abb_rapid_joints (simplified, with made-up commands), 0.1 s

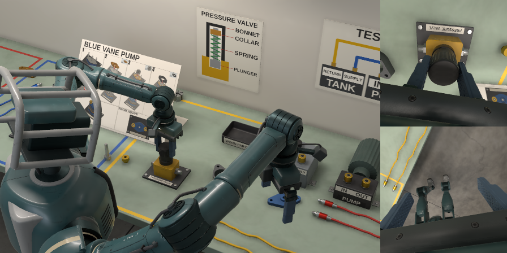R joints 137 27 -122 69 -49 99 -146, 504 -202 402, 0 0 -100, 0 -100 0, 110. L joints 111 78 -120 112 91 -80 -110, 389 384 107, 0 0 -100, -61 79 0, 44. Torso joints 424. Base. Camera 48 -1073 1363, 22 76 -61, 96 -29 -1
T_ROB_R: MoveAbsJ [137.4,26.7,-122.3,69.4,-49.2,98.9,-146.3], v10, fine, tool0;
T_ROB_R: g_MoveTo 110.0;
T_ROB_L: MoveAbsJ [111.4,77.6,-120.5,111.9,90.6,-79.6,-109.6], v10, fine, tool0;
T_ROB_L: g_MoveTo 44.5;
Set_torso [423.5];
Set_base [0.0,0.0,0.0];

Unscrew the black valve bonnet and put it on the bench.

T_ROB_R: MoveAbsJ [137.5,26.8,-122.3,69.7,-49.3,98.7,-146.1], v20, fine, tool0;
T_ROB_L: MoveAbsJ [110.1,78.1,-119.1,112.2,90.3,-79.8,-79.7], v60, fine, tool0;
T_ROB_L: g_MoveTo 34.7;
Set_torso [424.6];
Set_base [-0.3,0.1,0.0];
